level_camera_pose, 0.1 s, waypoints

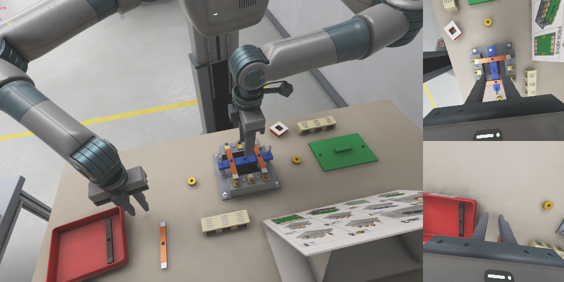R -271 624 268, 0 100 0, 95 0 32, 29. L 52 532 408, 1 100 1, 17 1 -98, 42. Base. Camera 676, -7 78 63, 100 9 0
R432656317500600500595500532029 L513633352501600501517501402042 B500500500

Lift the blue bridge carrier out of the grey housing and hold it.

R432656317500600500595500531029 L513640352500600500519500402042
